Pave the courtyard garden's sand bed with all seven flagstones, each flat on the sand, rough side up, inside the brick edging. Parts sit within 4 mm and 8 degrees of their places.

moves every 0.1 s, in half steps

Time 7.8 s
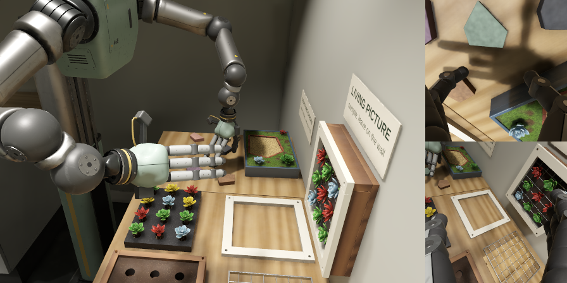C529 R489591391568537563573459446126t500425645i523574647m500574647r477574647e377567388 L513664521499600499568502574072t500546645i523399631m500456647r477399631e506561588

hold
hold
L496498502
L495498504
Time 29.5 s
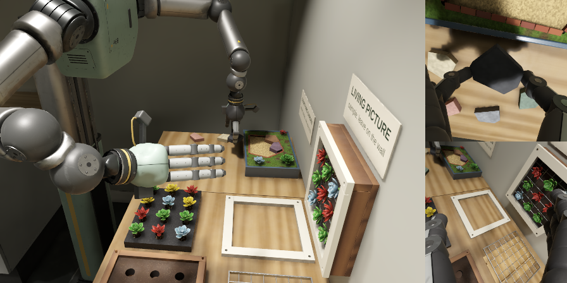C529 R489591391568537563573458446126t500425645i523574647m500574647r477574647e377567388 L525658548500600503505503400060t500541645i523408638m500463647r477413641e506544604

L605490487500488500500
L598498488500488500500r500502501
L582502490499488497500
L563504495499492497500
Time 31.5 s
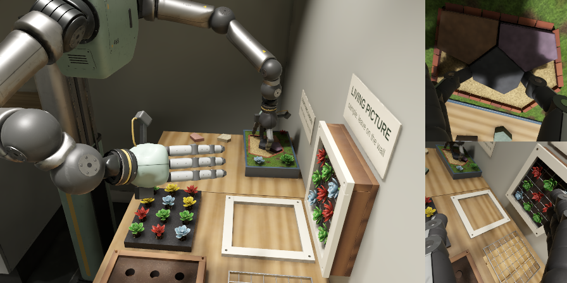C529 R489591391568537563573459446126t500425645i523574647m500574647r477574647e377567388 L554664544499600506517506402060t500541645i523408638m500463647r477415642e508551583

L496502502
hold
hold
L499500502t500496500m500506499
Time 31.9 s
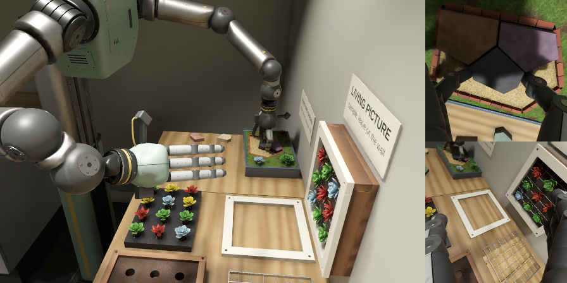C529 R489591391568537563573458446126t500425645i523574647m500574647r477574647e377567388 L553665544499600505517506402060t500541645i523408638m500463647r477415642e508552583

Lt500499500m500502500
Lt500501500m500499500
L496494502
L496478502t500502500
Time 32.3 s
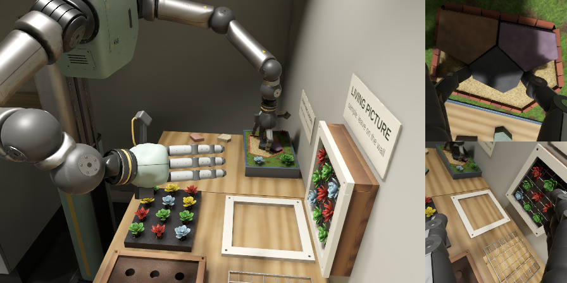C529 R489591391568537563573459446126t500425645i523574647m500574647r477574647e377567388 L553664544499600505517506402063t500542645i523408638m500461647r477415642e508552583

L496462502m500499500
L479468504500488500500t500504500m500497500r500499499
L455482506498474499500t500498500i500489491m500501500r500482487
L430490508497462494500t500497500m500504499r500483488
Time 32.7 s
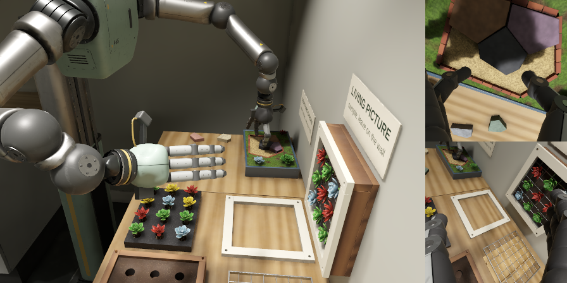C529 R489591391568537563573459446126t500425645i523574647m500574647r477574647e377567388 L547658544499600505529505404065t500543645i523403634m500460647r477406636e509548589

L415492510494452487500t500493500i500494495m500509499r500492495
L405496511487446479500t500498500i500496497m500501500r500495496
L401498511480444472500t500499500e471512601
L402500509474448469500
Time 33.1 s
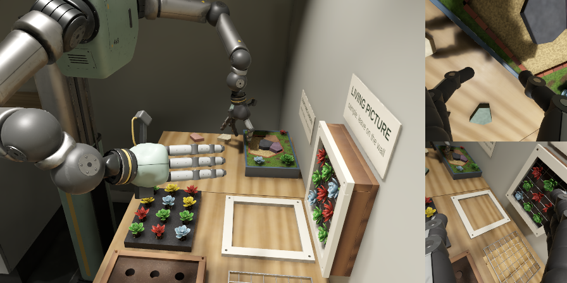C529 R489591391568537563573458446126t500425645i523574647m500574647r477574647e377567388 L528657546517599497563487423058t500539645i523399630m500463646r477398630e504550610

L402500509470448468500
L399500510469446477500i500498498
L396500511470444492500
L400502508480444511500
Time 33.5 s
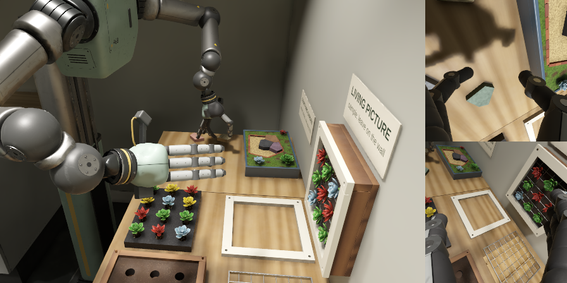C529 R489591391568537563573458446126t500425645i523574647m500574647r477574647e377566388 L506657548532594487585466460059t500539645i523399631m500463646r477398629e495557625

L405504507487446530500e500516488
L416508504499450541500
L420514506508450546500
L426520508510454538500
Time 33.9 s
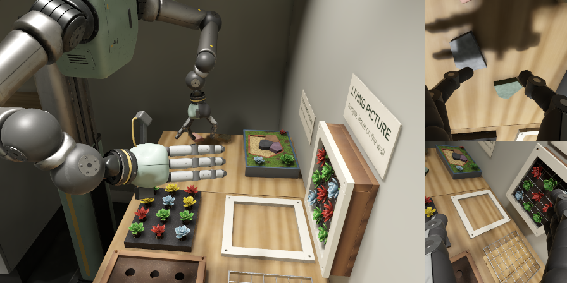C529 R489591391568537563573459446126t500425645i523574647m500574647r477574647e378566388 L488660548507600495600493496059t500539645i523399631m500463646r477398629e497560621

L433526507510458527500
L449530507507470516500
L469530505503482506500
L488520505
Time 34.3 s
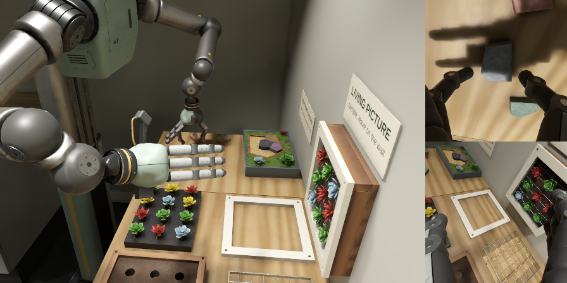C529 R489591391568537563573458446126t500425645i523574647m500574647r477574647e377567388 L479666549498600500599502515059t500539645i523399631m500463646r477398629e497566616

L496506502
hold
hold
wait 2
L500510500
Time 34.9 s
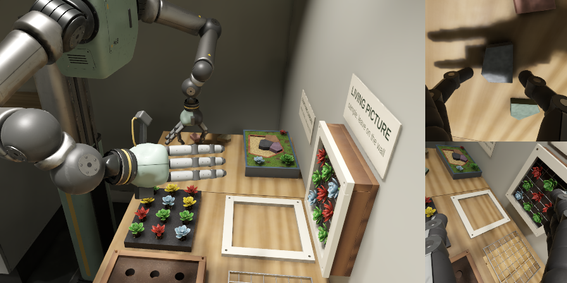C529 R489591391568537563573458446126t500425645i523574647m500574647r477574647e378567388 L479666549498600500599502514059t500539645i523399631m500463646r477398629e496567616

L502520501t500498500i500498498m500502500
L502524501i500499499m500504500
L499520502t500495500i500501501m500507500r500503502
L499516502t500498500i500498498m500502500r500500499
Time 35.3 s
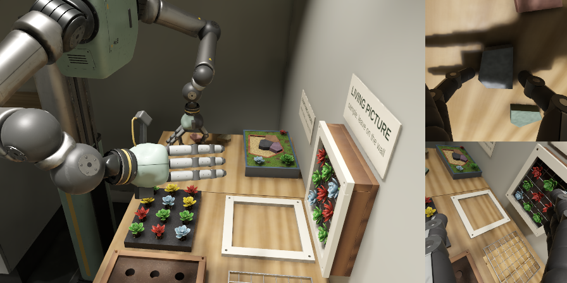C529 R489591391568537563573459446126t500425645i523574647m500574647r477574647e378567388 L479671549498600500599502515054t500537645i523400632m500466647r477399630e496569616

L499512502t500495500m500503500r500499499
L499508502t500495500m500505500
L497504501
Lt500495500m500505500
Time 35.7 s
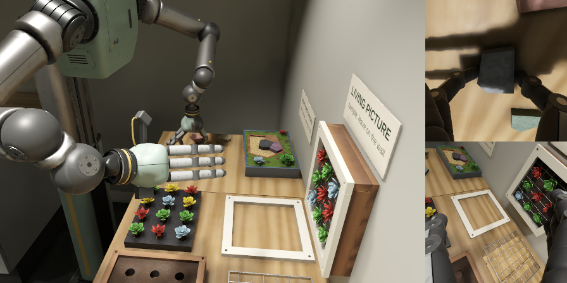C529 R489591391568537563573459446126t500425645i523574647m500574647r477574647e378567388 L479673549498600500599502515045t500533645i523400632m500470647r477397629e495571616

Lt500499500m500502500
Lt500496499i500499499m500507498r500503503
L498500503t500495499i500502502m500508498r500506505
Lt500494499i500504503m500508498r500506505
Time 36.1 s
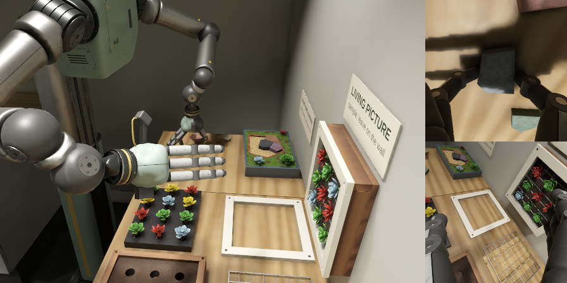C529 R489591391568537563573459446126t500425645i523574647m500574647r477574647e378567388 L479673549498600499599502514043t500532645i523402633m500471646r477401633e495571616

Li500504503r500506505
L499496502500498500500i500504503r500506505
L501478503i500505504r500507505
L508456502500496500500i500505503r500503502
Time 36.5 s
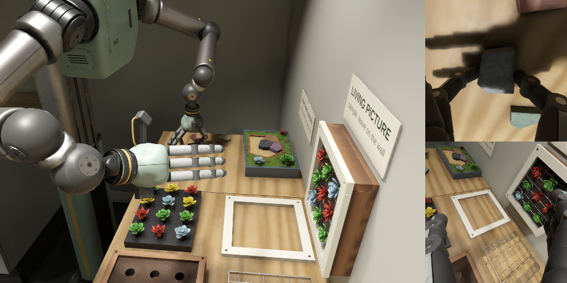C529 R489591391568537563573459446126t500425645i523574647m500574647r477574647e378567388 L479670549498600500599502516043t500532645i523407637m500471646r477409638e495570616

L531442507501486498500i500503502e515458506
L555436509500474500500r500502501
L581444513500462500500i500503502
L597460517500454500500i500503502r500503502e507454516
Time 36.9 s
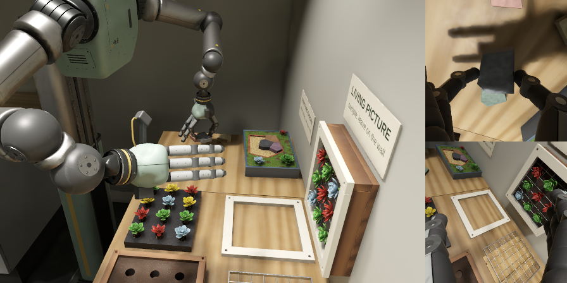C529 R489591391568537563573459446126t500425645i523574647m500574647r477574647e378566388 L493658551498600500593502537043t500532645i523411640m500471646r477411639e497561619

L607474519500450500500i500502501r500503502e510452506
L610486518500450500500e510466499
L610494518500450500500e507488492
L610498518499448497500i500502501e507496488
